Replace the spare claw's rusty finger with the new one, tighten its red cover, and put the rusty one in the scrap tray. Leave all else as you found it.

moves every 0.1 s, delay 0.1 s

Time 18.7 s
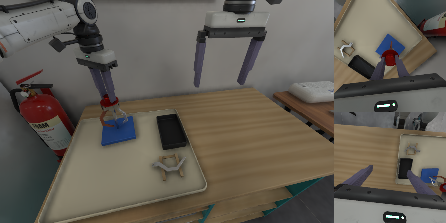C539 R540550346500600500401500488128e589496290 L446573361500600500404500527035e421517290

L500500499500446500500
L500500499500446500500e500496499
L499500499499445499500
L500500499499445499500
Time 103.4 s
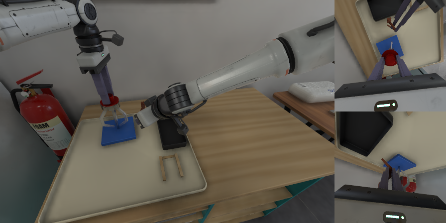C539 R473594353448571548430498428010e570507303 L446574361500600500505500400043e422514290

L500500500500501500460
L500500500500500500460
hold
L500500500500500500465
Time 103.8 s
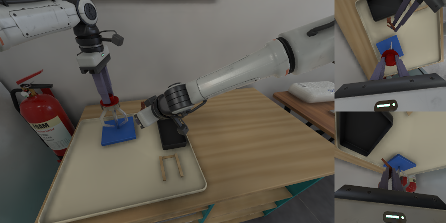C539 R473594353448571548430498428010e570507303 L446574361500600500504500400035e422514290

hold
L500500500500504500500
L500500500500525500500
L500500500500547500500e499501500
L500500500500556500500
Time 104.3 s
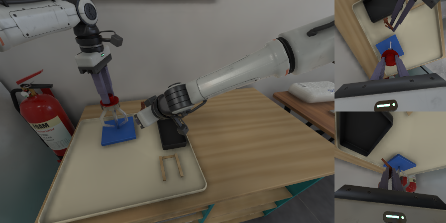C539 R473594353448571548430498428010e570507303 L446574361500600500487500401035e422514290

L500500500500558500500
L500500499500558500500e499502500
L500500499500558500500
L500500499500559500500
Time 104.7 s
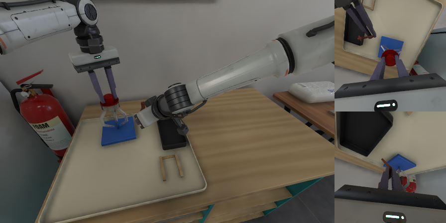C539 R473594353448571548430498428010e570507303 L446574361500600500416500446035e422515290

L500500499500559500500e498501500
L499500499500558500500
L499500499500558500500
L499500499500558500500
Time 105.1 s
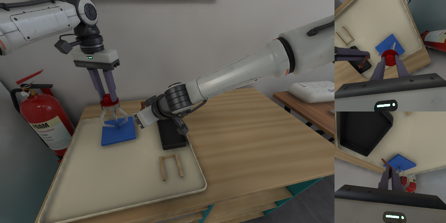C539 R473594353448571548430498428010e570507303 L446574361500600500405500532035e421517290

L499500499500558500500e500501501
L499500499500558501500
L499500499500559501500
L499500500500559501500e500501500
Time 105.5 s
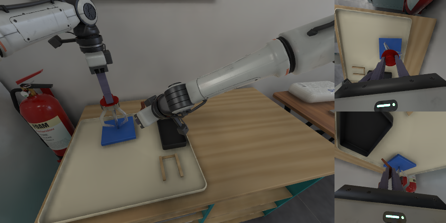C539 R473594353448571548430498428010e570507303 L446574361500600500466500594035e421518290

L499500500500558500500
L499500500500558500500
L499500500500558500500e499501499
L499500500500558500500
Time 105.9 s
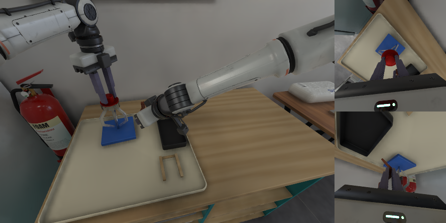C539 R473594353448571548430498428010e570507303 L446574360500600500552500585035e421519291

L499500500501558500500
L499500500501558500500e498499500
L499500500500554500500
L499500500500534500500
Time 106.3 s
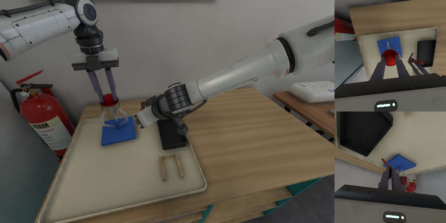C539 R473594353448571548430498428010e570507303 L446574360500600500599500513035e420519291

hold
hold
L499500500500500500500
hold
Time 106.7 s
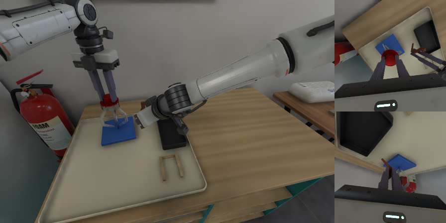C539 R473594353448571548430498428010e570507303 L446574360500600500598500483035e420520291

hold
L499500500500499500510
L499500500500499500508
hold
hold
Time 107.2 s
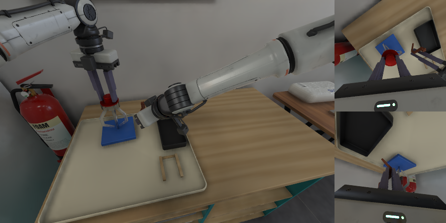C539 R473594353448571548430498428010e570507303 L445574360500600500598500483045e420520291

L501500500500496500500
L501500500500475500500
L501500500500453500500
L500500500500444500500e500497499
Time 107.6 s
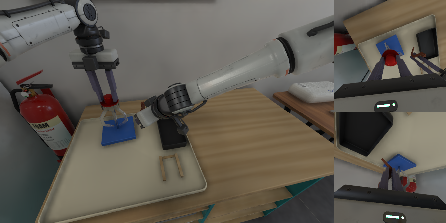C539 R473594353448571548430498428010e570507303 L446574360500600500600500509043e420520291

L500500500500442500500
L500499500500442500500
L500500500500442500500e502497501
L500500500500441500500
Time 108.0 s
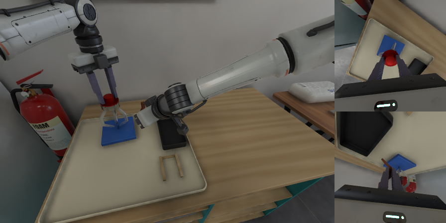C539 R473594353448571548430498428010e570507303 L445574360500600500556500583043e420519291

L501500500500441500500
L500500500500442500500e502497500
L500500500500442500500
L500499500500442500500
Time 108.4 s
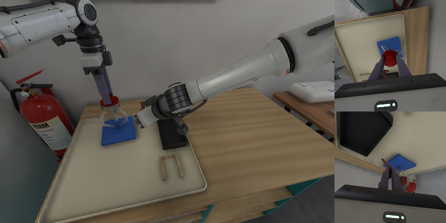C539 R473594353448571548430498428010e570507303 L445574361500600500459500591043e421518290

L500500500500442500500e502497500
L500501500500442500500
L500500500500442500500
L500500499500442499500e500495499
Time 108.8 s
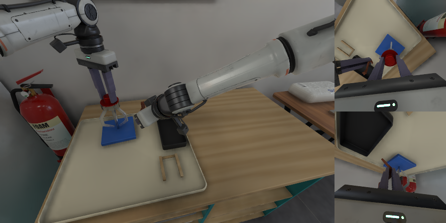C539 R473594353448571548430498428010e570507303 L446574361499600500407499536043e421517290

L500500500500441499500
L500499500500441500500
L500500500500442500500
L500500500500442500500e501496499
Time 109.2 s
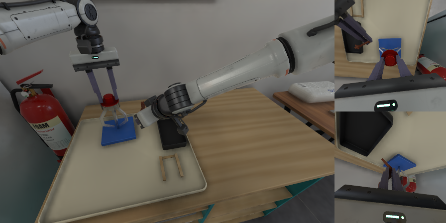C539 R473594353448571548430498428010e570507303 L446574361500600500414500450043e422516290

L500500500500442500500
L500500500500442500500
L500500500500442499500e500496498
L500500500500442500500
